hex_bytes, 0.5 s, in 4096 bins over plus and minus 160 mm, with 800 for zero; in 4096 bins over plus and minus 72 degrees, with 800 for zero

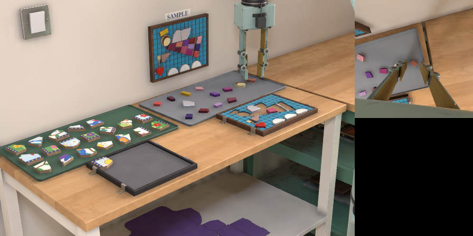R 251 678 1987, 0 100 0, 94 0 34, 49. Camera 723, -1 39 92, 100 2 0

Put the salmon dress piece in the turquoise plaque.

8087F8886800800800B81
